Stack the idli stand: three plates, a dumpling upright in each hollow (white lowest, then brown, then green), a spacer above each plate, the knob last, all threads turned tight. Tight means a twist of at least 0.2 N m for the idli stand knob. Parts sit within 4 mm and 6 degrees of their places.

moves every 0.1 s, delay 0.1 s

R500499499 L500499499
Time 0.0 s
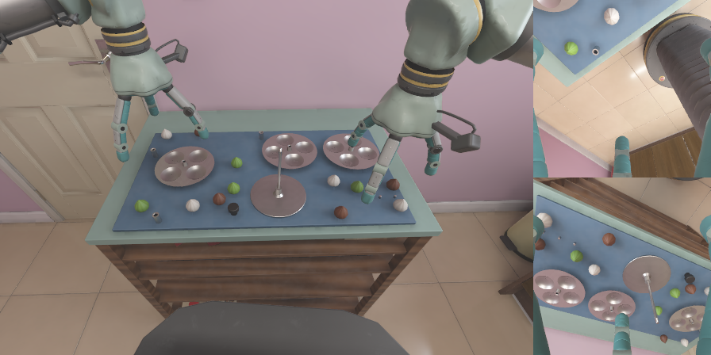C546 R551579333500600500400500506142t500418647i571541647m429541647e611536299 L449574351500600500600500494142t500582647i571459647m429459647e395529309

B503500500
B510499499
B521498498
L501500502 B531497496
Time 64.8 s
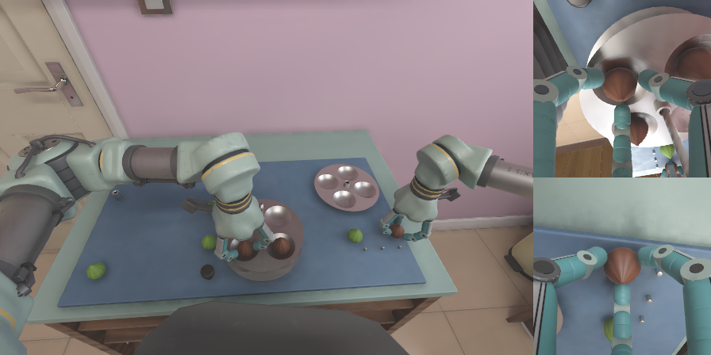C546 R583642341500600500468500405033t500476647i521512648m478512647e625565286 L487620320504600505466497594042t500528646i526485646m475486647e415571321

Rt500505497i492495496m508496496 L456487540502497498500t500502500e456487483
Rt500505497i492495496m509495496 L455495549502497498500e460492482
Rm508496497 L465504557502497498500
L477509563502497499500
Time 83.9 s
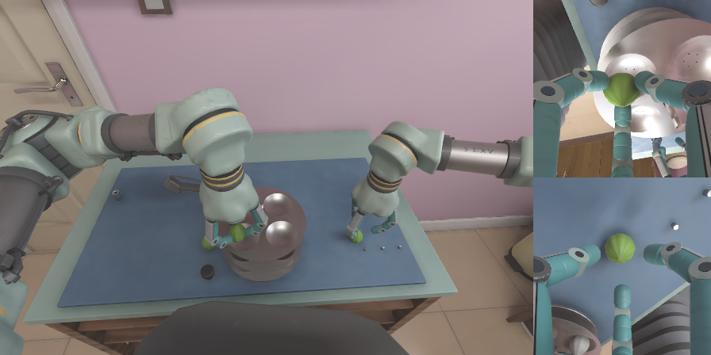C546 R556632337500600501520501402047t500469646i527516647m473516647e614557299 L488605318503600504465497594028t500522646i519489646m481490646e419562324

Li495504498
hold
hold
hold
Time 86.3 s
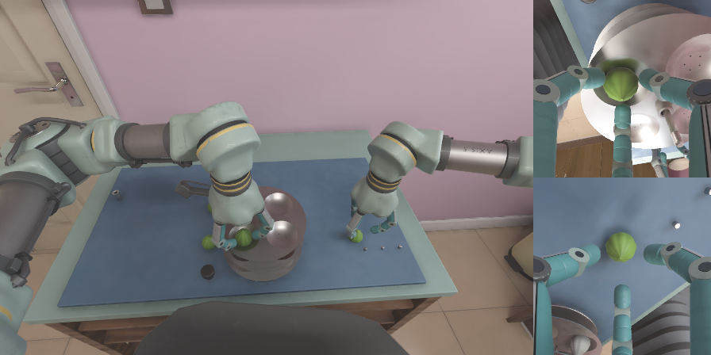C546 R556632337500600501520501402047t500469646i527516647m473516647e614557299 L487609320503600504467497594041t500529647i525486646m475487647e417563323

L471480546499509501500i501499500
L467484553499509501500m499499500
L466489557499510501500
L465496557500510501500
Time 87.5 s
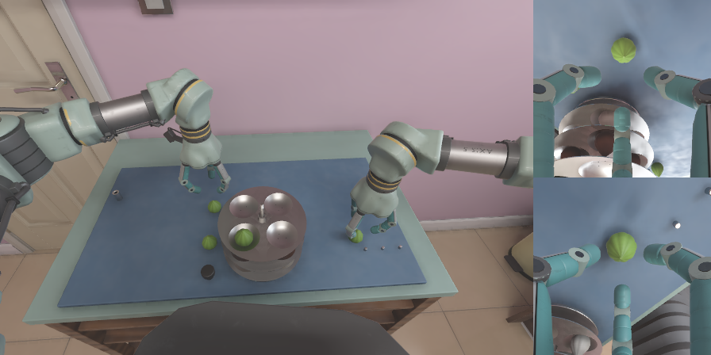C546 R556632337500600501520501402047t500469646i527516647m473516647e614557299 L464624359501600500502500600046t500531647i527485647m473484647e406564318

L500521500
L500510499
hold
L500499498501500500500
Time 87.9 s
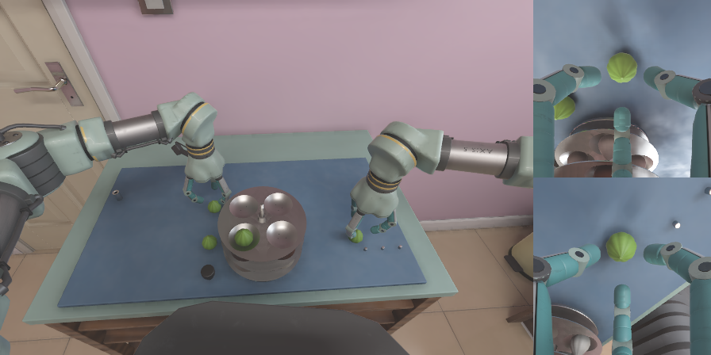C546 R556632337500600501520501402047t500469646i527516647m473516647e614557299 L464632360500600500506500600046t500531647i527485647m473484647e407567318

hold
hold
hold
L499505500
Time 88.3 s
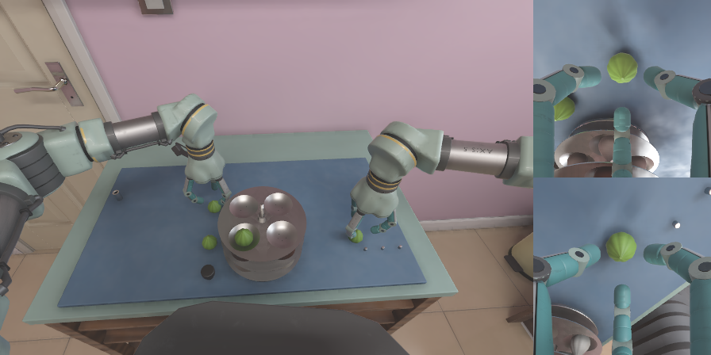C546 R556632337500600501520501402047t500469646i527516647m473516647e614557299 L464632360500600500506500600046t500531647i527485647m473484647e407567318

L499513500
L498521500
L499524499
L499520499
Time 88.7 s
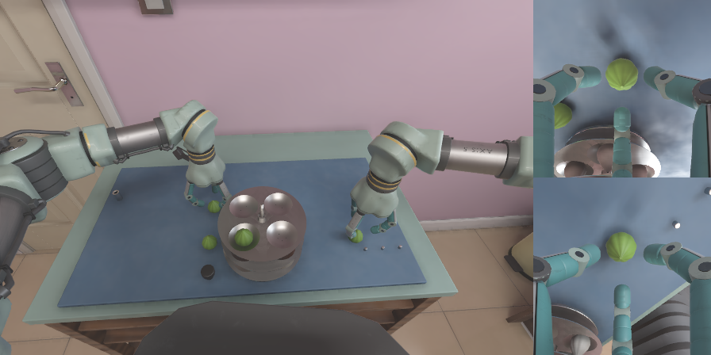C546 R556632337500600501520501402047t500469646i527516647m473516647e614557299 L463637360500600500506500600046t500531647i527485647m473484647e407571318

L499515499t500496500i496502500m504502500
L500508499t500495500
L500505499t500495500i496502500m504502500
Lt500495500i496502500m504503500
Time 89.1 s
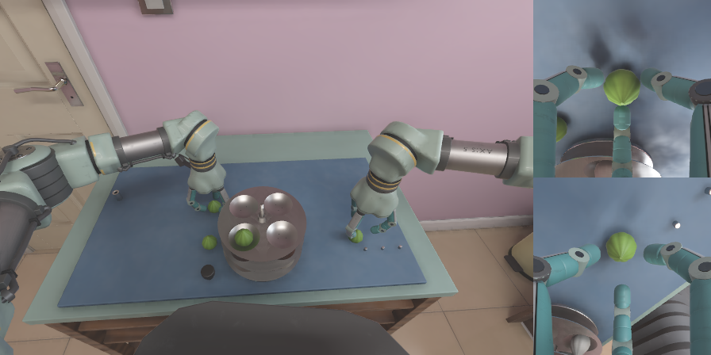C546 R556632337500600501520501402047t500469646i527516647m473516647e614557299 L463641360500600500506500600038t500527647i523487647m476486647e408573317

Lt500495500i496502500m504503500
Lt500495500i496502500m504503500
Lt500499500i499500500m501500500
Lt500497499i495503498m505503498
Lt500495497i493505496m508504496
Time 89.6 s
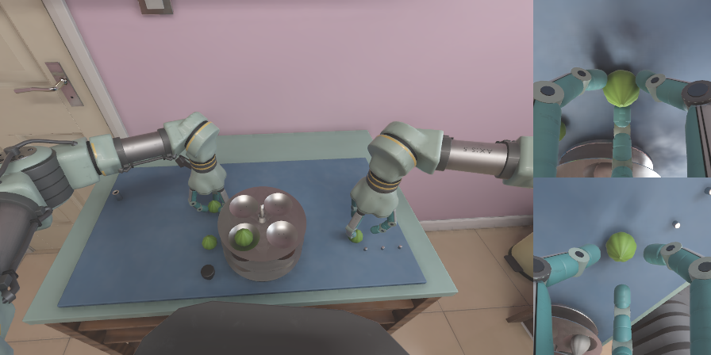C546 R556632337500600501520501402047t500469646i527516647m473516647e614557299 L463642360500600500506500600032t500523647i521488647m479488647e408573317

hold
Lt500494498i492504497m508504497
Li494503498m506504498
Lt500495499i495502499m505503499
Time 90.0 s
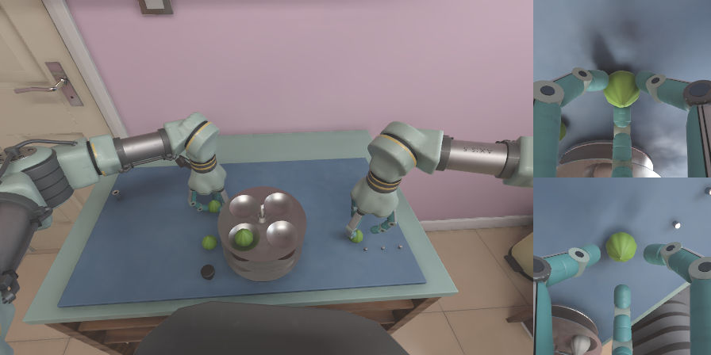C546 R556632337500600501520501402047t500469646i527516647m473516647e614557299 L463642360500600500506500600030t500522646i520488646m480488646e408573317

L500496499
L500492499500501500500i495503498
L500482499500502500500i495504498
L500471498500504500500
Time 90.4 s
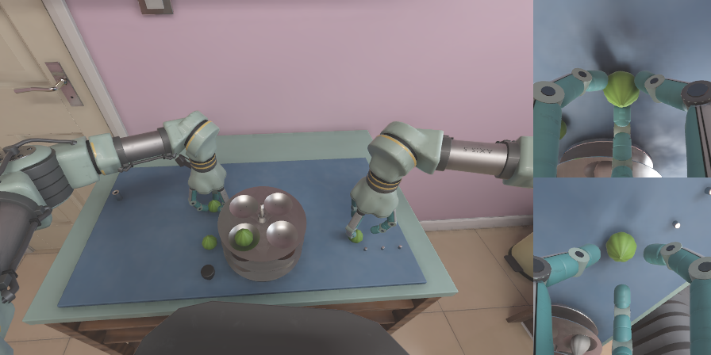C546 R556632337500600501520501402047t500469646i527516647m473516647e614557299 L463640360500600500507500600030t500522647i520488647m480488647e407572318

L503456497499506500500
L506445496499509500500
L513438494499511500500
L520437492499513500500
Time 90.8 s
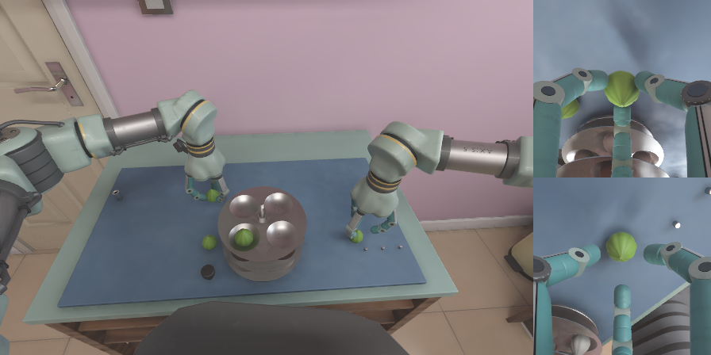C546 R556632337500600501520501402047t500469646i527516647m473516647e614557299 L465625360500600500516500599030t500522647i520489647m480489647e407562319

L529441488499515501500e522465512
L538448485498517501500
L548460481498518501500
L555471479498518500500
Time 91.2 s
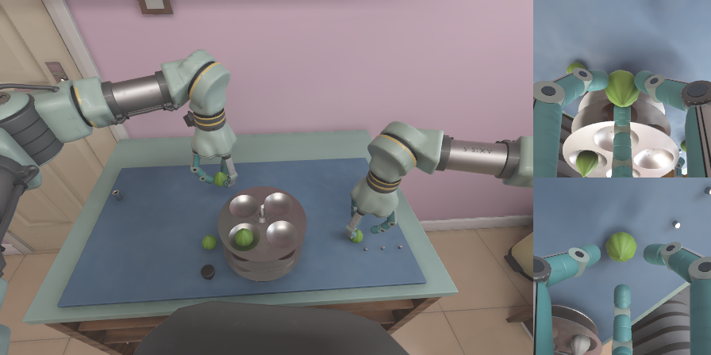C546 R556632337500600501520501402047t500469646i527516647m473516647e614557299 L474609356499600498531502595029t500522647i520489646m480489647e412553322

L560483477499518500500
L561490475499518500500
L559496473499518501500
L554499471499518501500
